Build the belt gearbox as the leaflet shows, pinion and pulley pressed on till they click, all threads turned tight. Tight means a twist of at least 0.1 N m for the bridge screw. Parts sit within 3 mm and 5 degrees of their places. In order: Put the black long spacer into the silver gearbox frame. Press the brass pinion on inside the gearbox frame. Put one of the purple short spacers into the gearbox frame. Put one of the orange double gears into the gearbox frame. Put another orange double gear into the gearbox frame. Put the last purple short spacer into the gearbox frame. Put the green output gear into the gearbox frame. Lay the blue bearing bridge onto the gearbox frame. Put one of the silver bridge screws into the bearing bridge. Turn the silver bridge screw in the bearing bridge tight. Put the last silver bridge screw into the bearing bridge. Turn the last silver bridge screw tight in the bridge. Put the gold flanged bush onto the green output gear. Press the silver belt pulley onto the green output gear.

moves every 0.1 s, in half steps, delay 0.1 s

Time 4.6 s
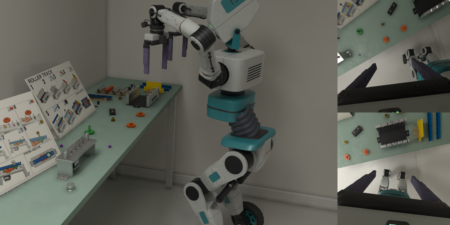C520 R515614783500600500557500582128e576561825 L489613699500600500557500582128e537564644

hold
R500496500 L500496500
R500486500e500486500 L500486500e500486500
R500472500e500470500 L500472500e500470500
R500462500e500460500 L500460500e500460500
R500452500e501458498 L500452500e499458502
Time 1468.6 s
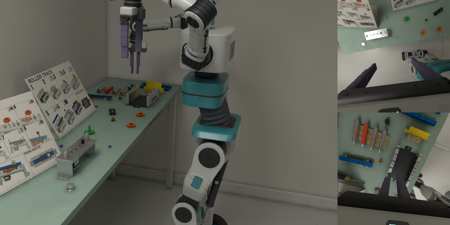C520 R455642802500600500600500494020e527568822 L468579618500600500527500596128e528534577

Le527470525
Le523472524
hold
hold
hold
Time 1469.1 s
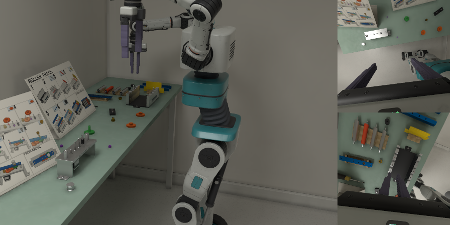C520 R455642802500600500600500494020e528568822 L469578618500600500527500596128e532529581

hold
Le496506494
hold
hold
hold
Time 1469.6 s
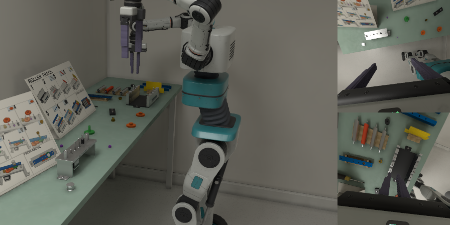C520 R455642802500600500600500494020e527568822 L468579618500600500527500596128e531530581

Le494508493
hold
hold
hold
hold
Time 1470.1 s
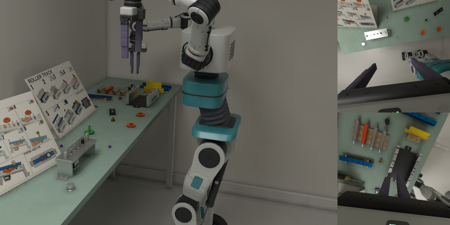C520 R455642802500600500600500494020e527568822 L469579617500600500527500596128e531531580

Le494506493
hold
Le493508495
hold
hold
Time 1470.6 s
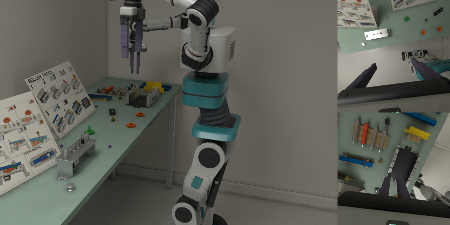C520 R455643802500600500600500494020e527568822 L468579618500600500527500596128e529532579

hold
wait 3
Le494506493
hold
hold
hold
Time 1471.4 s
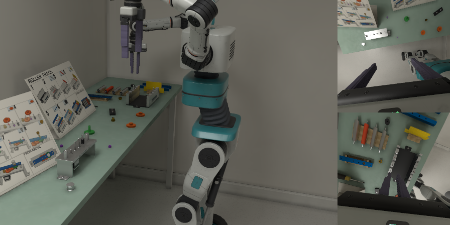C520 R455642802500600500600500494020e527568822 L469579617500600500527500596128e528533578

hold
hold
Le495506496
hold
hold
hold
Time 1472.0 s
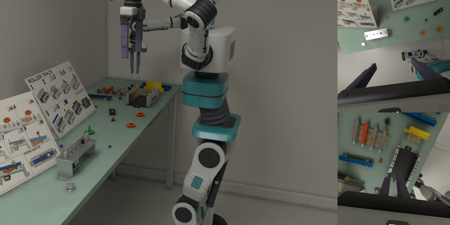C520 R455642802500600500600500494020e527568822 L468579618500600500527500596128e528534577

hold
Le513486511
Le525472525
Le523472524
hold
hold
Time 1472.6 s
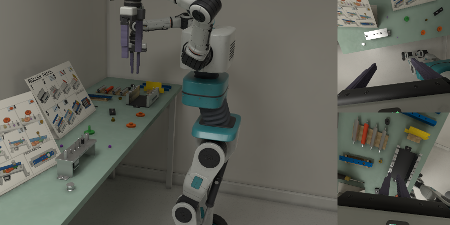C520 R455642802500600500600500494020e528568822 L469578618500600500527500596128e532530581

hold
hold
hold
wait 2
Le494508493
hold
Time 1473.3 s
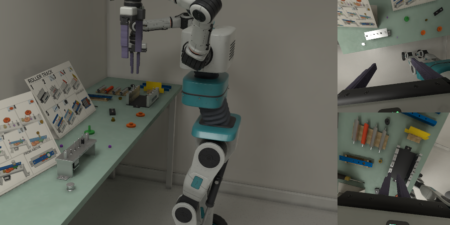C520 R455642802500600500600500494020e527568822 L469579618500600500527500596128e532529581

hold
hold
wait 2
Le494506493
hold
hold
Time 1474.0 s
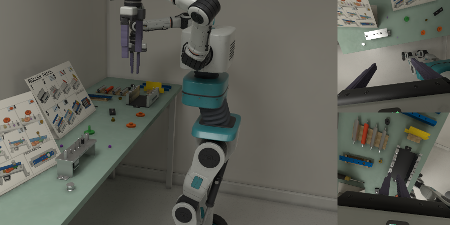C520 R455642802500600500600500494020e527568822 L469578618500600500527500596128e531531580

hold
hold
Le495506496
hold
hold
Le495506496
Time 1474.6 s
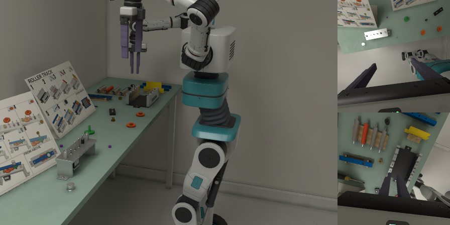C520 R455642802500600500600500494020e527568822 L468579617500600500527500596128e530532579

hold
hold
hold
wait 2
Le494506493
hold
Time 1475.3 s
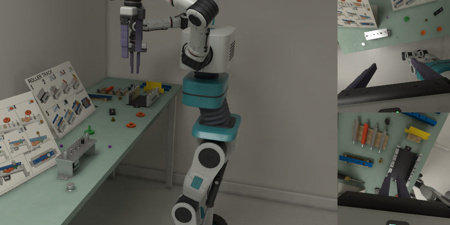C520 R455642802500600500600500494020e528568822 L468579618500600500527500596128e529533579

hold
hold
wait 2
Le495506496
hold
hold
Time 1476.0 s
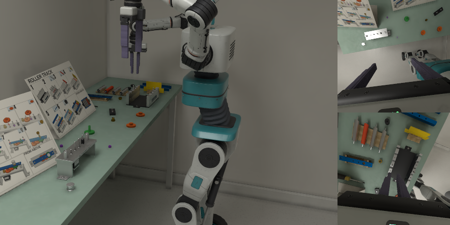C520 R455642802500600500600500494020e527568822 L469579618500600500527500596128e528534577

hold
hold
Le506492507
Le519478518
Le525472525
Le520478521
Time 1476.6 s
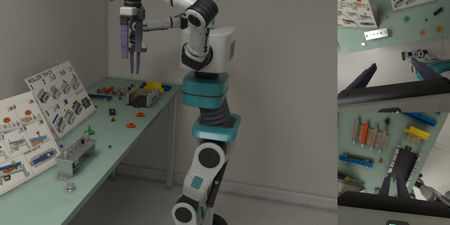C520 R455642802500600500600500494020e527568822 L468579617500600500527500596128e530532579

hold
hold
hold
hold
Le494506493
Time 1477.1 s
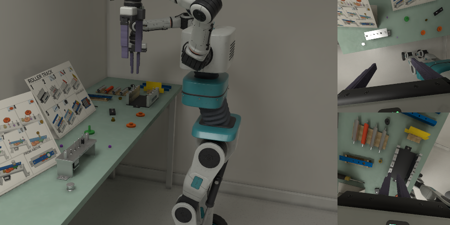C520 R455642802500600500600500494020e527568822 L468579617500600500527500596128e532529582

hold
hold
hold
hold
Le495506496
hold
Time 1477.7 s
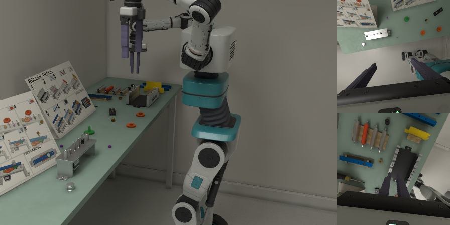C520 R455642802500600500600500494020e527568822 L469579618500600500527500596128e531530581

Le492508493
hold
hold
hold
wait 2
Le494508493
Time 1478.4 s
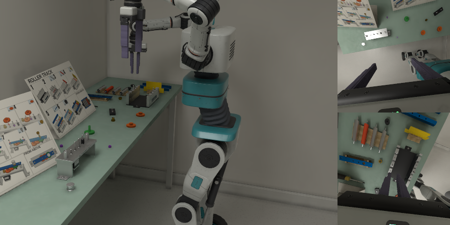C520 R455642802500600500600500494020e527568822 L469579618500600500527500596128e530532579

hold
hold
hold
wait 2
Le495506496
hold
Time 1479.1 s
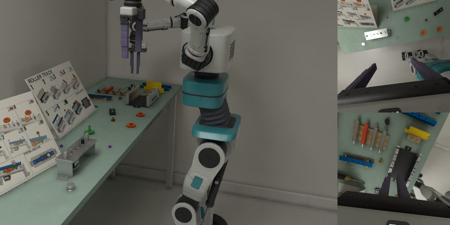C520 R455642802500600500600500494020e528568822 L468579618500600500527500596128e529533579

hold
hold
hold
Le493506495
hold
hold
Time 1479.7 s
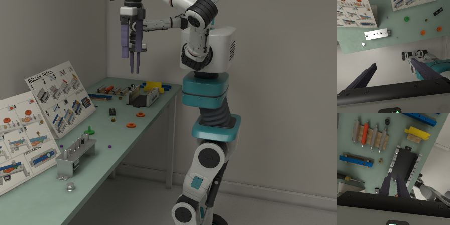C520 R455642802500600500600500494020e528568822 L469578618500600500527500596128e528534578

hold
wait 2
Le516482515
Le527468525
Le522474521
hold
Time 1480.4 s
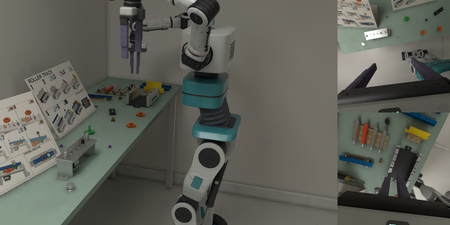C520 R455642802500600500600500494020e527568822 L468579617500600500527500596128e531531580

hold
hold
hold
hold
Le494508493
hold
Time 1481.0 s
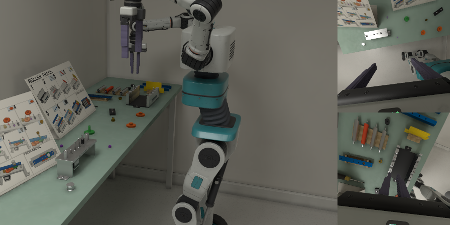C520 R455642802500600500600500494020e527568822 L469579618500600500527500596128e532529581

hold
hold
hold
Le495504496
hold
Le494508493
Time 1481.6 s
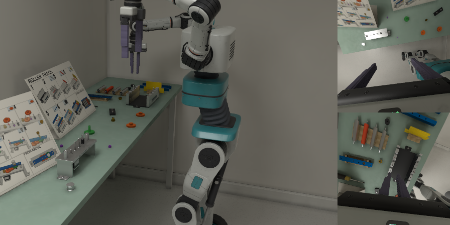C520 R455642802500600500600500494020e528568822 L469578618500600500527500596128e531531580

hold
hold
hold
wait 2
Le493506495
hold
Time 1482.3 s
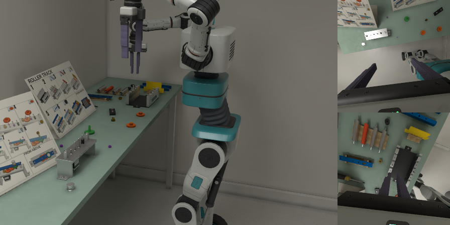C520 R455642802500600500600500494020e528568822 L469579618500600500527500596128e530532579

hold
hold
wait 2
Le494508493
hold
hold
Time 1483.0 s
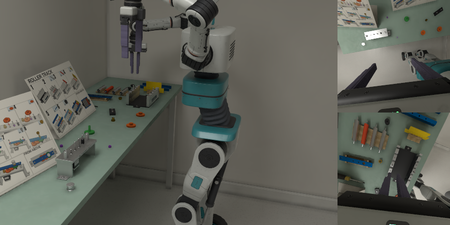C520 R455642802500600500600500494020e527568822 L469579618500600500527500596128e529533578

hold
hold
hold
Le495506496
hold
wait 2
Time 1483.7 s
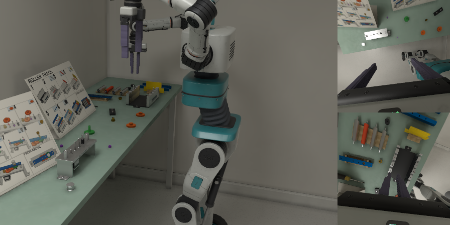C520 R455642802500600500600500494020e528568822 L468579618500600500527500596128e528534577

hold
Le508490507
Le520474521
Le525472525
hold
hold
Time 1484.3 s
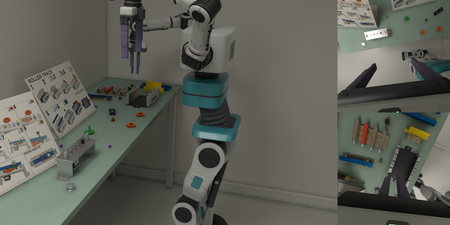C520 R455643802500600500600500494020e527568822 L469579618500600500527500596128e531530581

hold
hold
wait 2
Le496506494
hold
hold
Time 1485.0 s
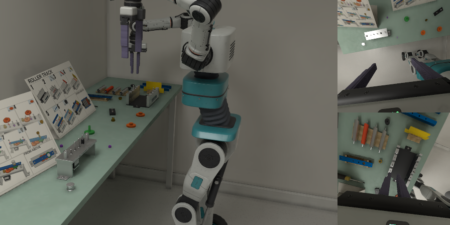C520 R455642802500600500600500494020e528568822 L468579618500600500527500596128e531530581

hold
hold
Le494506493
hold
hold
hold
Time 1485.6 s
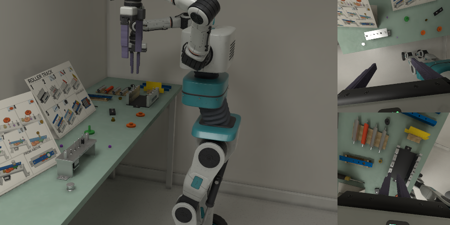C520 R455642802500600500600500494020e527568822 L469579617500600500527500596128e530531580

hold
Le495506496
hold
hold
hold
Le495504496
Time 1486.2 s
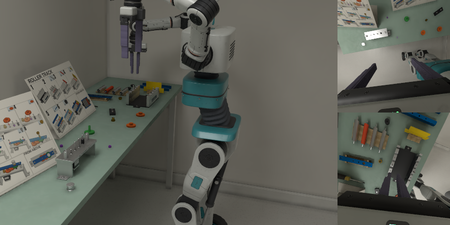C520 R455642802500600500600500494020e527568822 L468579617500600500527500596128e530532579

hold
Le494508493
hold
hold
hold
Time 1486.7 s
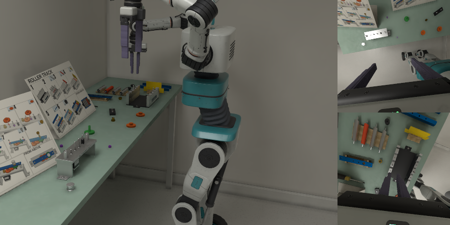C520 R455642802500600500600500494020e527568822 L469579618500600500527500596128e528533578

hold
Le495506496
hold
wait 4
Le513484511
Le525470525
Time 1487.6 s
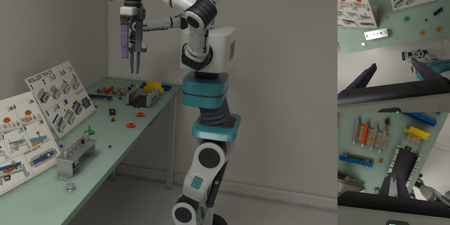C520 R455642802500600500600500494020e528568822 L468579618500600500527500596128e528534577

Le523474524
hold
hold
hold
hold
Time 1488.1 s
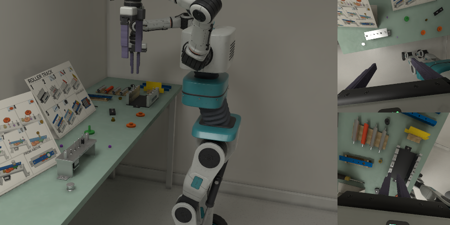C520 R455642802500600500600500494020e528568822 L468579618500600500527500596128e532529581

hold
Le494506493
hold
hold
hold
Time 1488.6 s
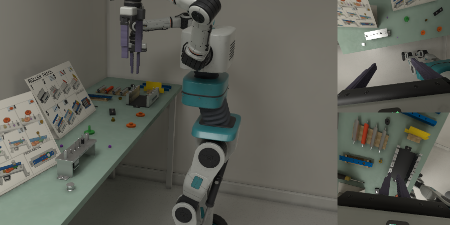C520 R455642802500600500600500494020e527568822 L468579618500600500527500596128e531530580

hold
hold
Le494508493
hold
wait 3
Le495506496
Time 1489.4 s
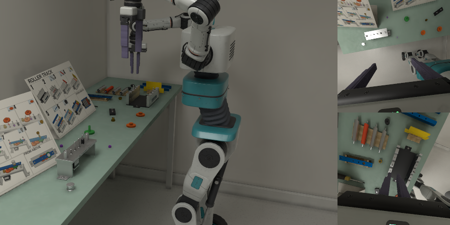C520 R455642802500600500600500494020e527568822 L469579618500600500527500596128e530531580

hold
Le494506493
hold
hold
hold
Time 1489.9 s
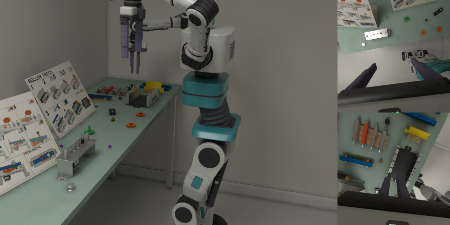C520 R455642802500600500600500494020e527568822 L468578618500600500527500596128e529533578

hold
hold
hold
Le493508495
hold
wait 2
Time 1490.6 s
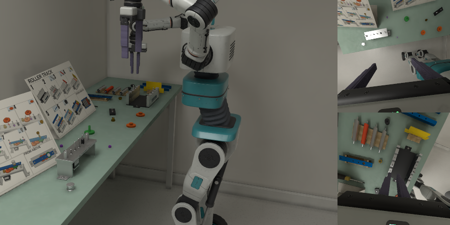C520 R455642802500600500600500494020e528568822 L468579617500600500527500596128e528534578

hold
hold
hold
Le493506495
hold
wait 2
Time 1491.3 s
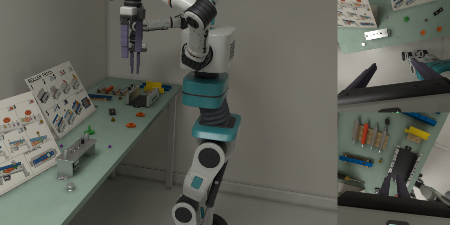C520 R455642802500600500600500494020e528568822 L468579618500600500527500596128e528534577

hold
hold
Le515484512
Le527470525
Le525472525
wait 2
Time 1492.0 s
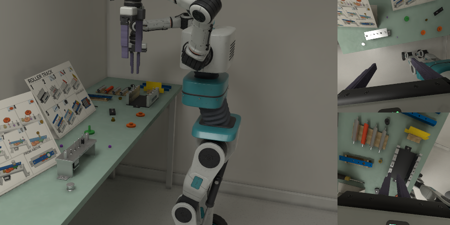C520 R455642802500600500600500494020e528568822 L469578618500600500527500596128e532530581

hold
hold
hold
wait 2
Le494508493
hold
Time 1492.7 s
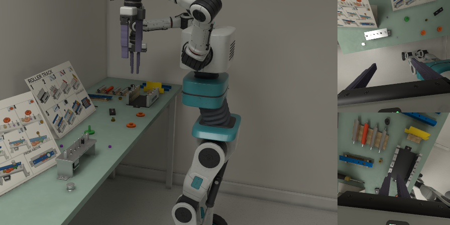C520 R455642802500600500600500494020e527568822 L468579618500600500527500596128e532529581

hold
hold
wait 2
Le494506493
hold
hold
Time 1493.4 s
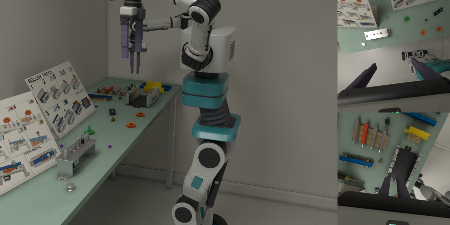C520 R455642802500600500600500494020e528568822 L469578618500600500527500596128e531531580

hold
hold
Le495506496
hold
Le494506493
hold
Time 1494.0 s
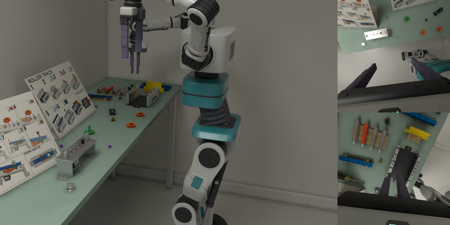C520 R455643802500600500600500494020e528568822 L468579618500600500527500596128e530532579

hold
hold
hold
hold
Le495506496
hold
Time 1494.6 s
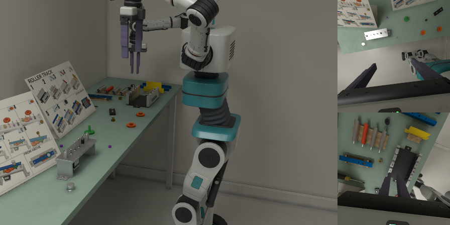C520 R455642802500600500600500494020e527568822 L469579618500600500527500596128e529532578

hold
hold
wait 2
Le493508495
hold
hold
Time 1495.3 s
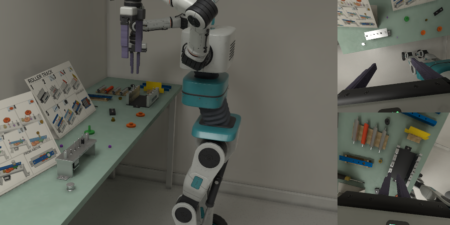C520 R455642802500600500600500494020e528568822 L469579618500600500527500596128e528534578

hold
hold
hold
Le511486511
Le524472522
Le525472525
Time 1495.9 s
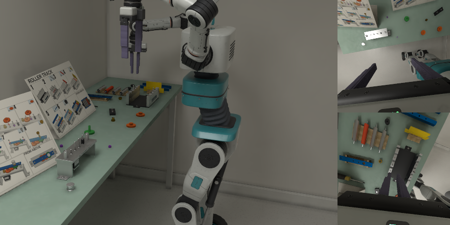C520 R455642802500600500600500494020e528568822 L468579617500600500527500596128e529533578

hold
hold
hold
hold
hold
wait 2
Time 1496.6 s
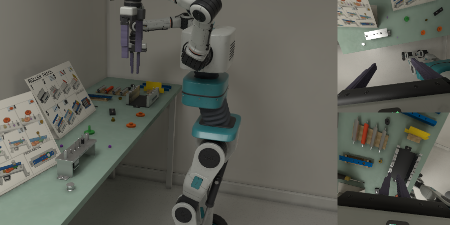C520 R455642802500600500600500494020e527568822 L469579618500600500527500596128e532530581

Le494506493
hold
hold
hold
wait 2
Le494506493
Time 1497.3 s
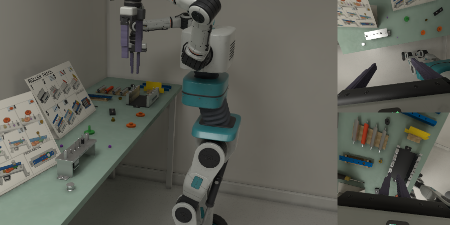C520 R455642802500600500600500494020e527568822 L469579618500600500527500596128e531530580

hold
hold
hold
hold
Le493508495
hold
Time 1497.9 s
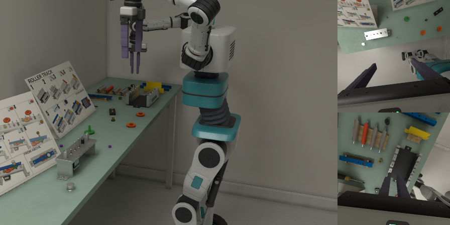C520 R455642802500600500600500494020e527568822 L469579618500600500527500596128e530531580

hold
hold
hold
Le494506493
hold
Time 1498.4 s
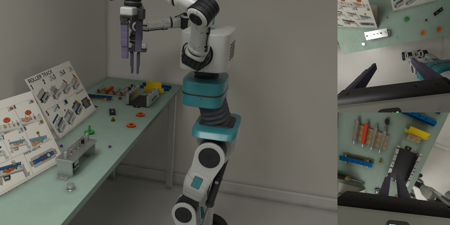C520 R455642802500600500600500494020e528568822 L468578618500600500527500596128e530532579

hold
hold
hold
Le493508495
hold
hold
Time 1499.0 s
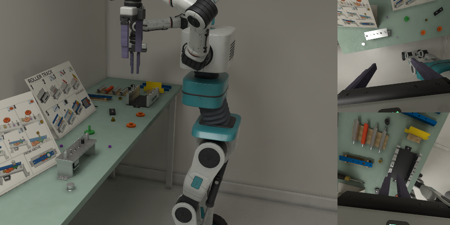C520 R455643802500600500600500494020e527568822 L469579618500600500527500596128e528534578

hold
hold
hold
Le508490507
Le520476521
Le525472525
